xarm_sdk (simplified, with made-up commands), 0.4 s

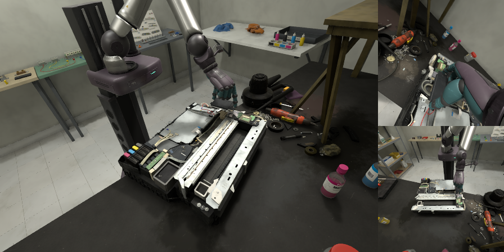R 522 127 160, -1 0 -100, 100 -9 -1, 62, tips 15 -5 125, 15 99 126, 6 45 63, -11 43 56, -22 42 51. Base. Camera 853 -460 583, -53 57 -63, 78 61 -11
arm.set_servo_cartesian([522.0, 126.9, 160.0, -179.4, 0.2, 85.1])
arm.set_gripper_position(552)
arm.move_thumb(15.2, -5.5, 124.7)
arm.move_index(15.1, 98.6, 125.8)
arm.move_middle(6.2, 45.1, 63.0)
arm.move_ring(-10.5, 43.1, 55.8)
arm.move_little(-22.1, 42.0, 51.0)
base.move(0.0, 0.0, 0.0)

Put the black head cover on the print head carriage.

arm.set_servo_cartesian([522.2, 126.4, 160.5, -179.5, 0.1, 85.1])
arm.set_gripper_position(415)
arm.move_thumb(15.7, 8.6, 126.8)
arm.move_index(15.6, 84.7, 128.6)
arm.move_middle(6.2, 44.3, 62.6)
arm.move_ring(-10.3, 42.6, 55.9)
arm.move_little(-21.5, 41.6, 51.0)
base.move(50.5, 38.6, -0.1)
